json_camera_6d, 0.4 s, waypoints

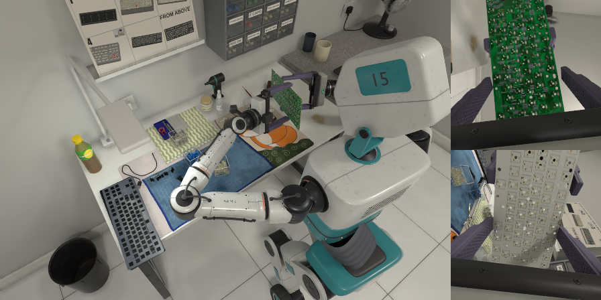R 237 -225 1161, -98 14 -11, -6 -83 -55, 119. L 232 -179 1088, 77 -39 50, -6 -83 -56, 128. Base. Camera 1021, -1 -62 -78
{"right": {"position": [0.237, -0.225, 1.161], "rotation": [0.164, 0.536, -0.828, -0.059, -0.833, -0.550], "gripper": 0.119}, "left": {"position": [0.232, -0.179, 1.088], "rotation": [-0.631, -0.403, 0.662, -0.057, -0.828, -0.559], "gripper": 0.128}, "base": [0.000, 0.000, 0.000]}

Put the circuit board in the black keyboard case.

{"right": {"position": [0.245, -0.221, 1.169], "rotation": [0.165, 0.559, -0.813, -0.138, -0.803, -0.580], "gripper": 0.105}, "left": {"position": [0.146, -0.158, 1.076], "rotation": [-0.621, -0.434, 0.652, -0.027, -0.820, -0.572], "gripper": 0.128}, "base": [0.000, 0.000, 0.000]}
